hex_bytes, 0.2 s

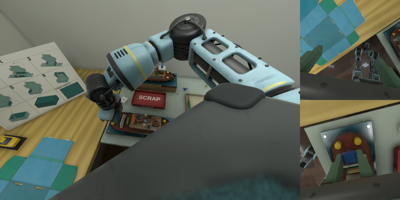R -160 442 212, 0 100 0, 13 0 99, 28. L -407 113 14, 0 100 0, 84 0 54, 110. Base. Head -32 54. Camera 515, 0 81 58, 100 0 0

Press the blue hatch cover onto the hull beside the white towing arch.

7FE7FF8227F2801812C9B800800800800800800000800800800800800
